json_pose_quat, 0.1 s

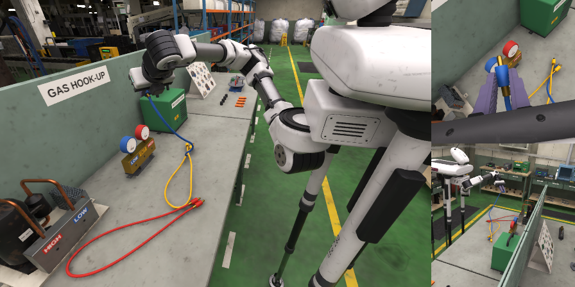R 716 -62 434, 63 -49 -61, -61 -79 0, 18. Base. Camera 346 481 637, 21 -81 -55, -97 -25 -2
{"arm": {"position": [0.716, -0.062, 0.434], "rotation": [0.143, 0.849, -0.291, 0.417], "gripper": 0.018}, "base": [0.000, 0.000, 0.000]}

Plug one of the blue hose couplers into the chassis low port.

{"arm": {"position": [0.715, -0.028, 0.430], "rotation": [0.124, 0.862, -0.259, 0.418], "gripper": 0.000}}
